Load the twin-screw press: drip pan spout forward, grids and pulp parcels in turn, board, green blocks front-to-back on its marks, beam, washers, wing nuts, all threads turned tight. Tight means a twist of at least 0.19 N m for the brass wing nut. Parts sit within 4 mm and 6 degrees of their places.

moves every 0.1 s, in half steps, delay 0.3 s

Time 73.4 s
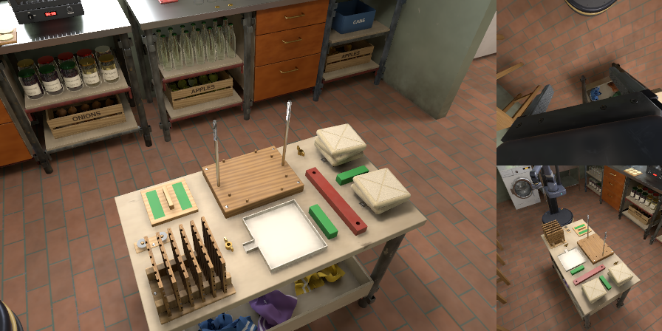C544 R329697349500600499470501595110e249619368

hold
B502500500
B508501500
R500500500 B517502501
B525504502
B533505502
B540506502
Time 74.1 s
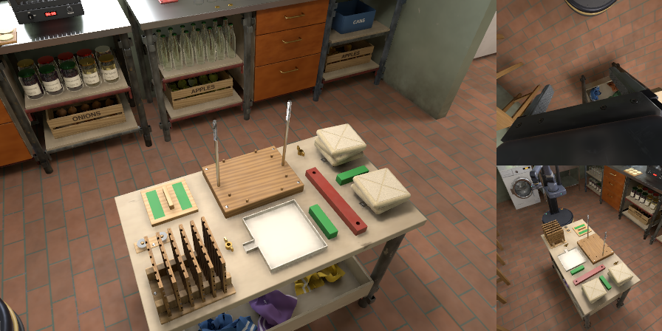C544 R332697350501600500470501595110e252619370

B546506502
B552507502
B556508503
B561509503
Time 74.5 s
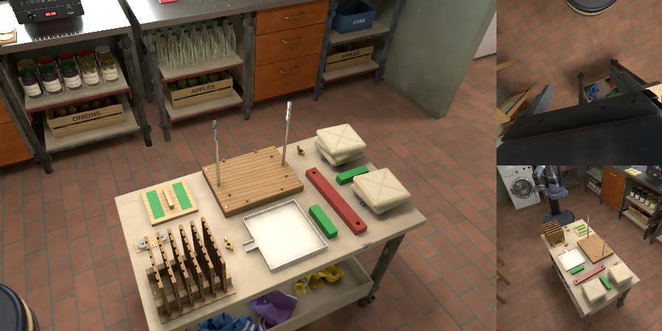C544 R347697360501600499469501595110e267619379

B565509503
B567509503
B568510504
B569510504
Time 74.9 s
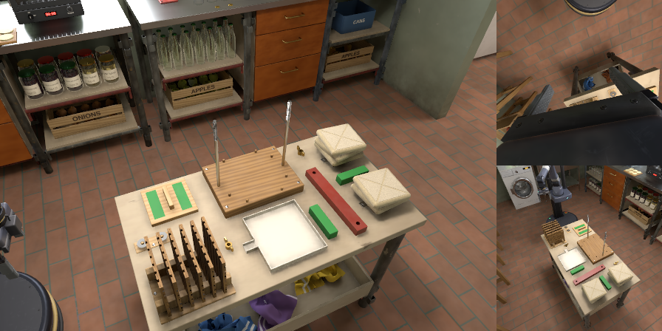C544 R370697375500600499468501595110e290619393

B569510503
B567509503
B564509503
B561509503
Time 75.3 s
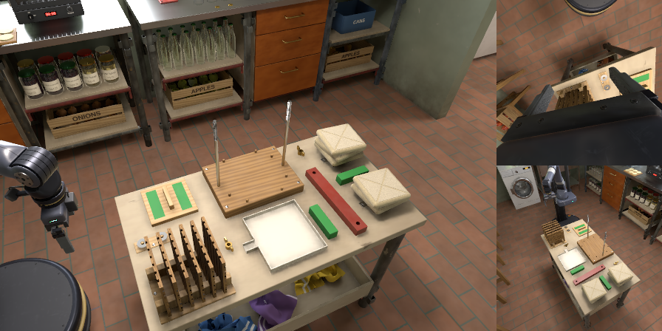C544 R397697393500600499467501594110e316619410

B557508503
B551507503
B545506502
B538505502
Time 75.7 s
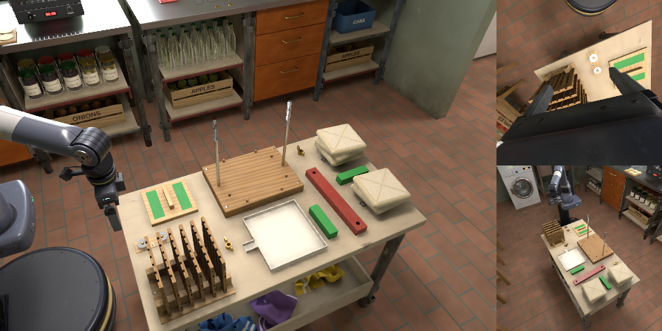C544 R420697409500600499466501594110e339619425

B531505502
R498498499 B524504501
B515502500
B507501500
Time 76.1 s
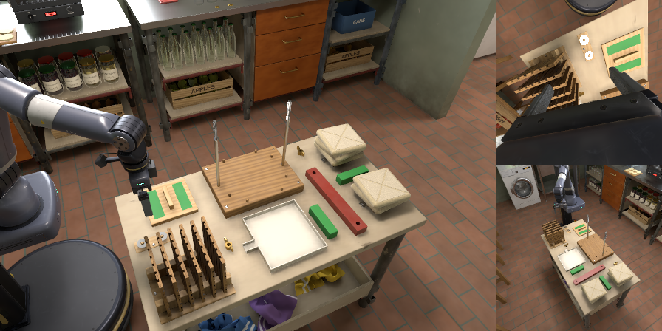C544 R436697420500600499466501594110e354619435

B502501498
B500504493
B500509486
B500513479
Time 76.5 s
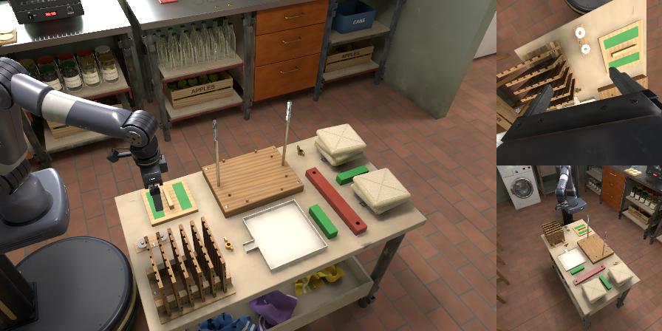C544 R438697422500600499466501594110e357619438

B500517472
B501520466
B501524460
B501528453
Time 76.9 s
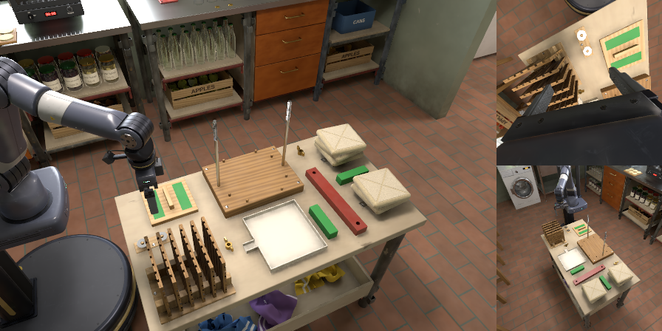C544 R435697418500600499472501596110e355619439

B501531447
B502534443
B502537438
B503539434
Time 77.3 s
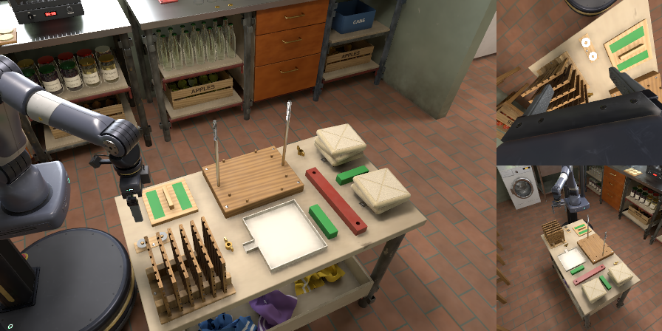C544 R426697411500600499485501599110e350619443

B503542429
B503544427
B503546423
B503547421
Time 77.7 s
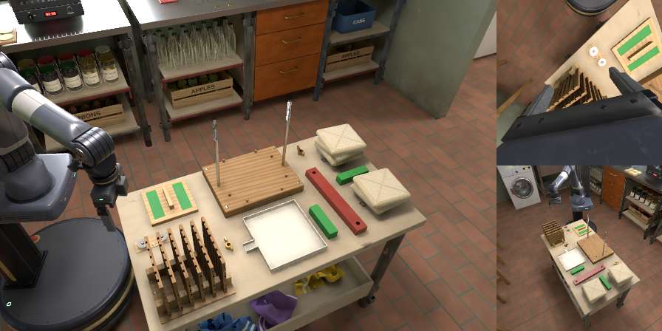C544 R413697404500600499505501600110e344619450

B503548419
B504548418
B504550416
B504550417
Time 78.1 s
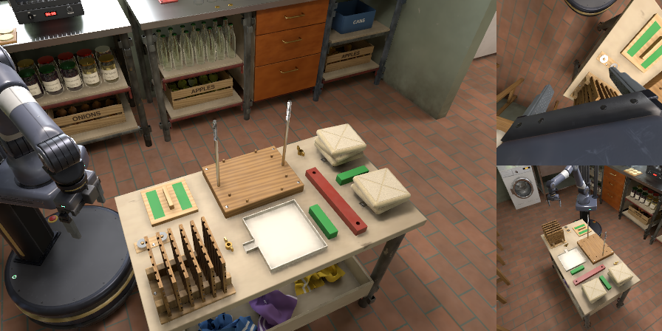C544 R394697398500600499529501596110e339619460

B504549418
B504548419
B503547420
B503546421
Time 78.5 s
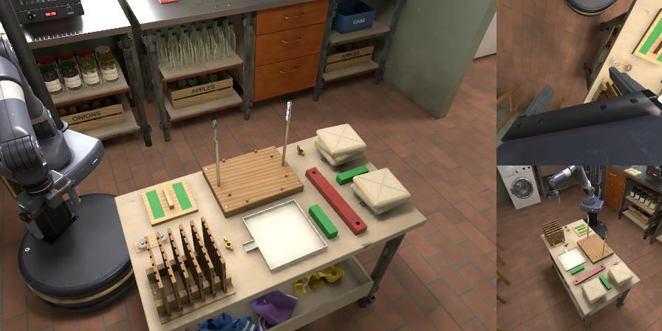C544 R374697398500600499553501585110e337619471

B503544425
B503543427
B503541432
B502538436
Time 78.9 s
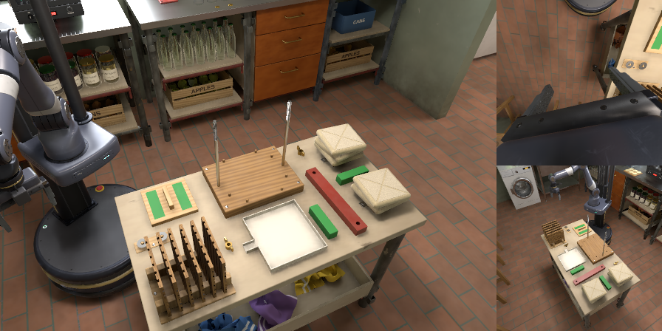C544 R355697401500600499572501570110e337619482

B502535441
B502533445
B501530451
B501526456
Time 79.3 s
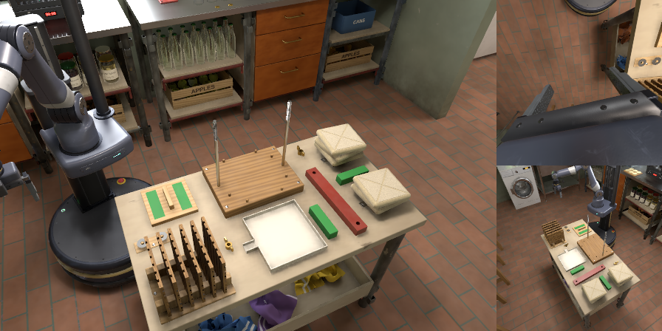C544 R341697408500600499584501554110e339619491

B501522462
B501518469
B500515475
B500511481
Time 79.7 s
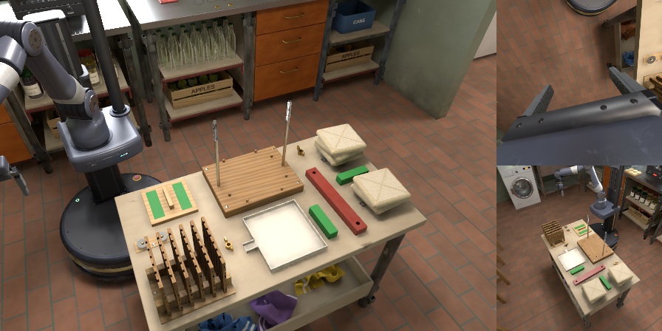C544 R333697414499600499591501542110e342619496

B500507488
B500503495
B500505499
B500512500
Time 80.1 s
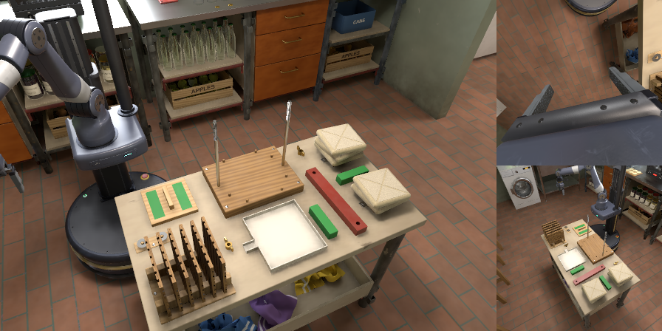C544 R329697417499600500593501537110e343619499

B501521501
B502530501
B502538500
B502545500
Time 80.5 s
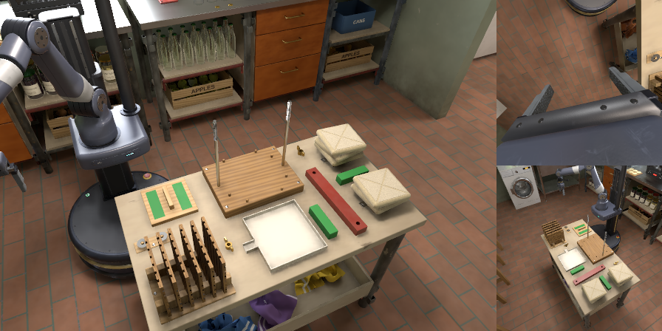C544 R333697419500600500593500536110e347619501

B503551500
B503558500
B503562500
B503566500
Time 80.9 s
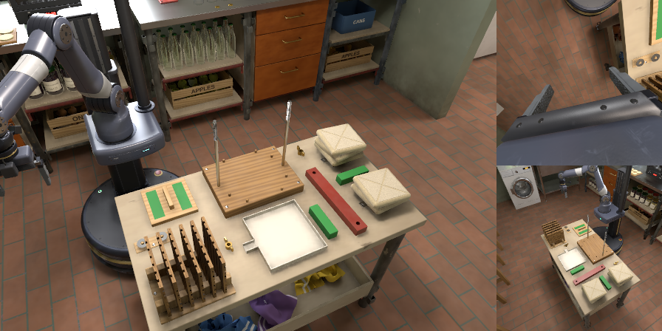C544 R351697427500600500593501536110e365619508

B503567500
B503568500
B503569500
B503566500
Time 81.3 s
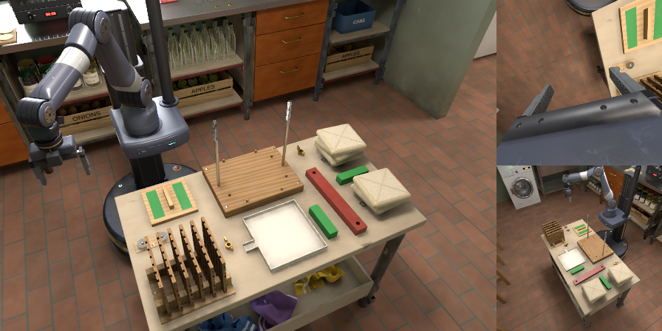C544 R377697438499600500593501536110e391619520

B503564501
B503560501
B503556500
B503549500
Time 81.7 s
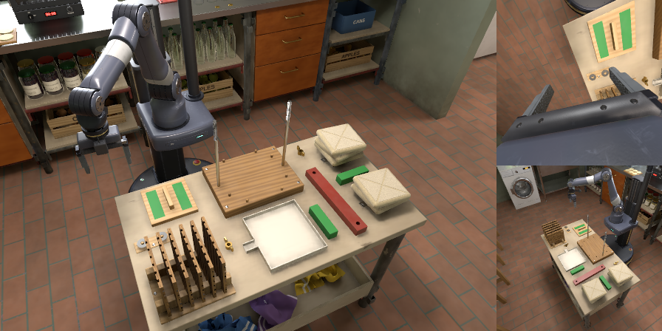C544 R404697450499600500593501537110e418619532

B502543500
B502535500
B501527500
B501518500
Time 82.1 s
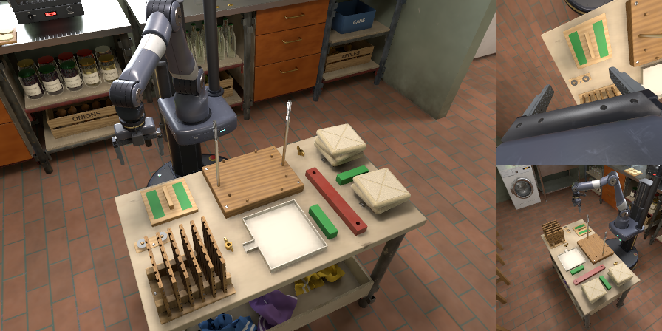C544 R425697459499600500593501537110e439619541

B501509500
hold
hold
hold
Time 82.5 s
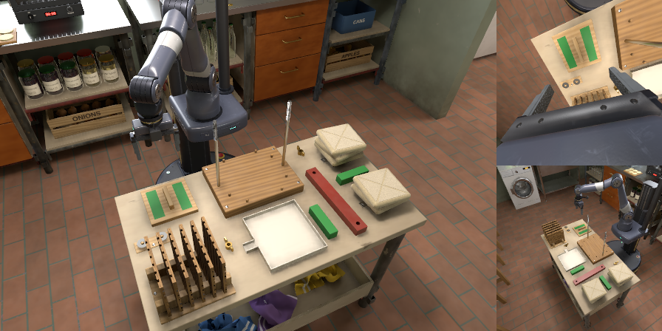C544 R433697463499600499593501537110e447619544

hold
R502500501500500500460
R511502497502500501460
R527504493502498499460
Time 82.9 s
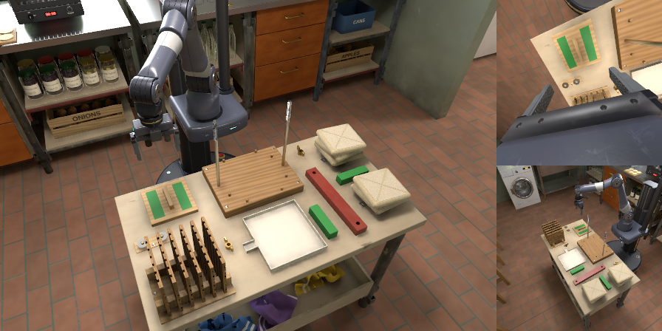C544 R433697463499600500593501537110e447619544

R551508490507496498460
R575514486511494499460
R597520480513494499460
R612524480513494498460
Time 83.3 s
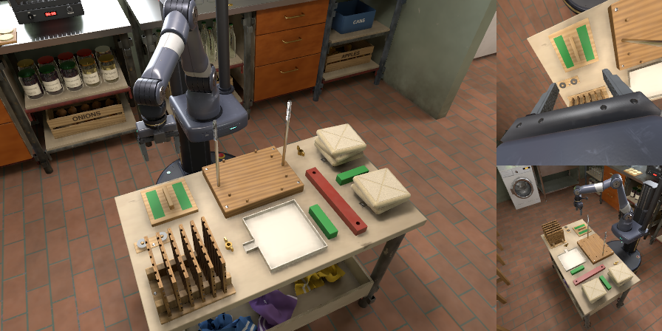C544 R439698461500600502593499538078e449620542

R618526482513494498462
R617526484512494501500
R616528481510494503500
R616532481508494502500
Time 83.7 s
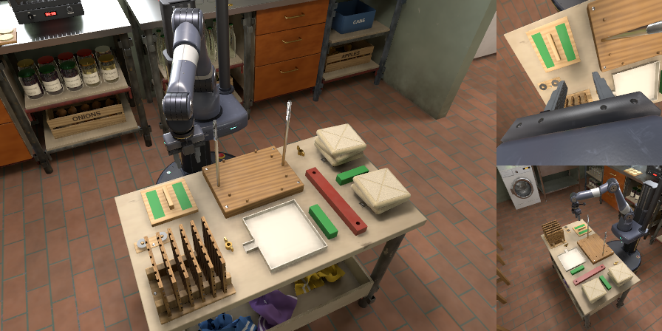C544 R463704457500599513591494542042e457626532

R617534484506494502500
R615534485503496503500
R617536484501498502500
R617540484499498502500
